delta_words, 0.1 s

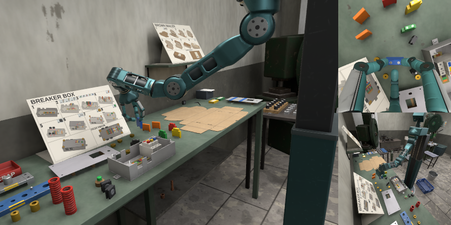R -177 310 1047, 21 97 12, -2 12 -99, 25, tips 0 -25 152, 22 13 152, -11 7 147. Base. Camera 433, -1 27 96, 100 6 0

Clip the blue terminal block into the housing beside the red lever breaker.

R up 2 close 15t500510496i489493495m500500500 B500500500
